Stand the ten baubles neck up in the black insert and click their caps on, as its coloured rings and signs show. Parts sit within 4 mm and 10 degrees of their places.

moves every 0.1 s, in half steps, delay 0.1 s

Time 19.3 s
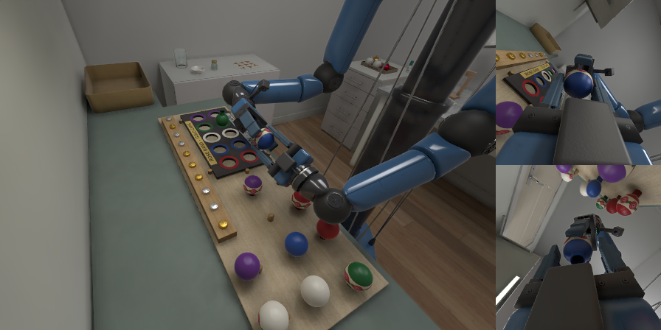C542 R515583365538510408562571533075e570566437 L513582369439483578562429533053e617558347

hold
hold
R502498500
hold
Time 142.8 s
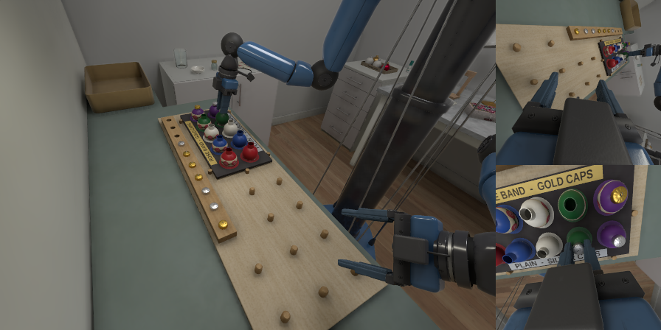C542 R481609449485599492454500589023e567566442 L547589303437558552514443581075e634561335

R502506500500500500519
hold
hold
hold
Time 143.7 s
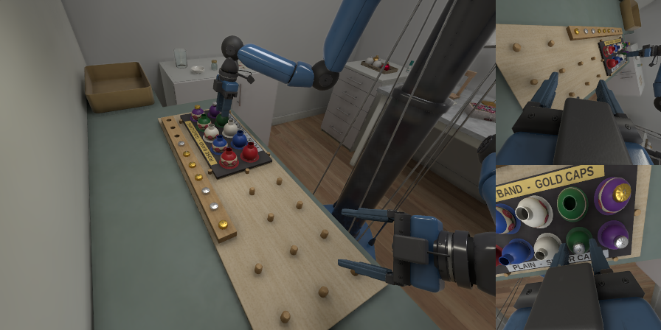C542 R481610449485599492454500589042e568566442 L547589303437558552514443581075e634561335

R488466486
R477464470
R460476448
R445490430
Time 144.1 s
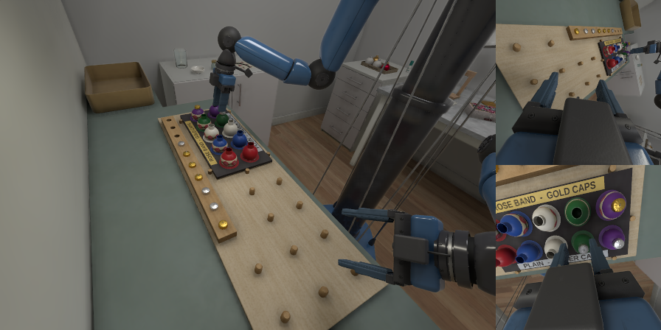C542 R477603444484598492454500589042e564565442 L547589303437558552514443581075e634561335

R439498420
R437500418
R439500418
R441502419
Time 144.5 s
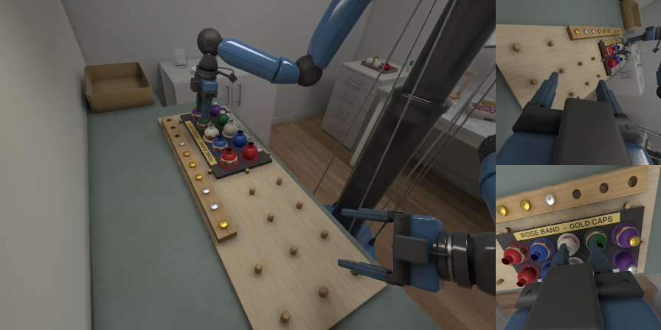C542 R463603426485599493454500589042e552562438 L547589303437558552514443581075e634561335

R442512423
R447522430
R460534448
R473542467
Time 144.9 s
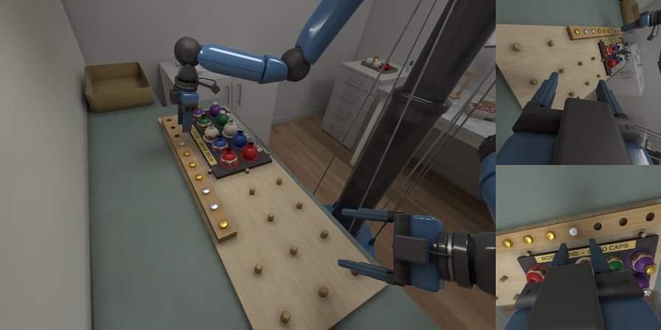C542 R451606410485599492454500589042e539556431 L547589303437558552514443581075e634561335

R486538485
R497526495
R502512500
hold
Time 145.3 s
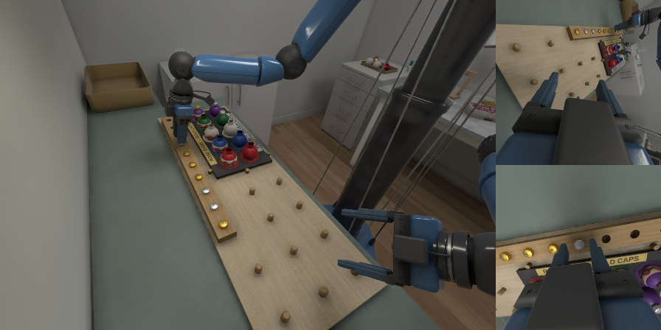C542 R448614407485599492454500589042e535554429 L547589303437558552514443581075e634561335

hold
hold
R500516500
R498530500
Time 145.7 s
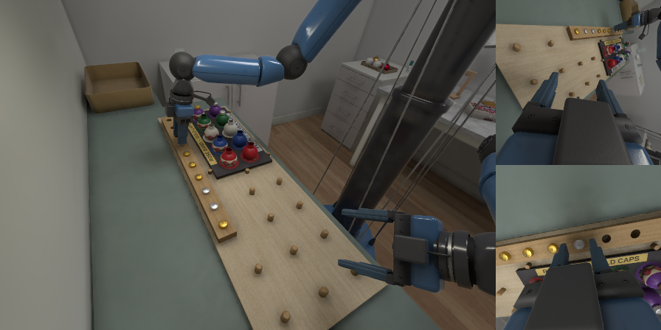C542 R449614407485598492454500589042e536554429 L547589303437558552514443581075e634561335

R498530500
R500520502
R502510502
hold
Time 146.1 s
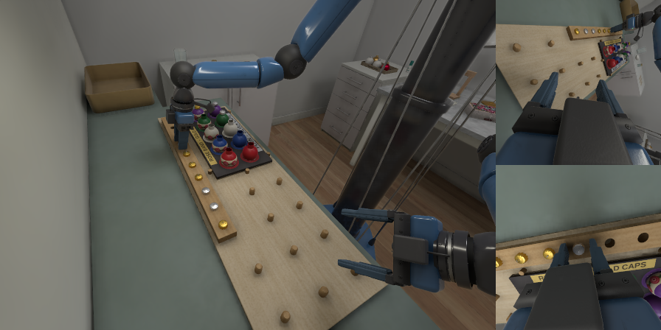C542 R448620407485599492453500589042e535553429 L547589303437558552514443581075e634561335

hold
R500504500500500500460
R500504500500500500460
R500504500500500500460
R500504500500500500462
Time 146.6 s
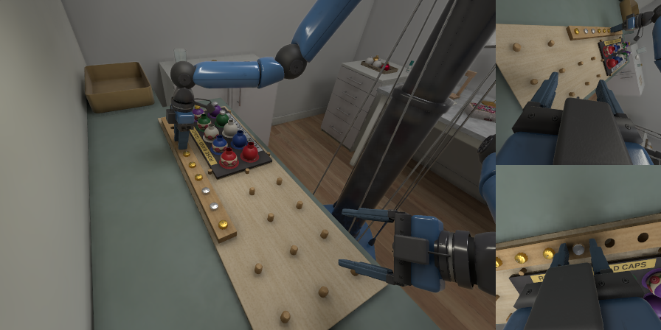C542 R448620407484598492454500589038e535553429 L547589303437558552514443581075e634561335

hold
hold
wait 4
R500490500
R500476500
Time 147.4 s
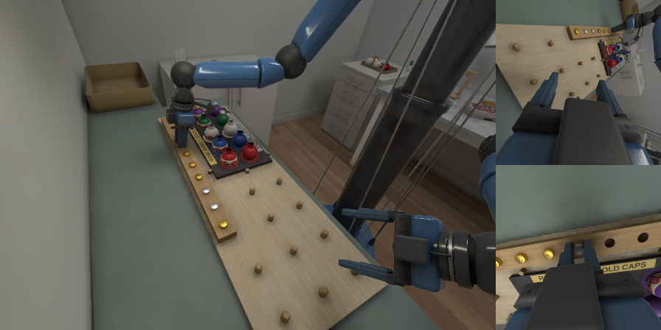C542 R448620407484598492454500589023e535553429 L547589303437558552514443581075e634561335

R500460500
R506448503
R517436509
R531434518
